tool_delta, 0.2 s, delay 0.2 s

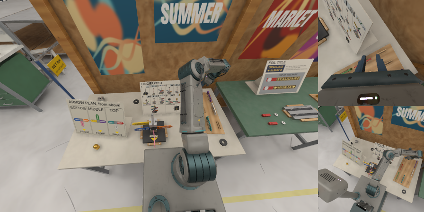R 334 599 663, -37 91 16, 41 1 91, 30. Base. Camera 833, 0 80 61, 100 0 0

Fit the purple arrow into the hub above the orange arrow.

R436553510473500558500 B500500500
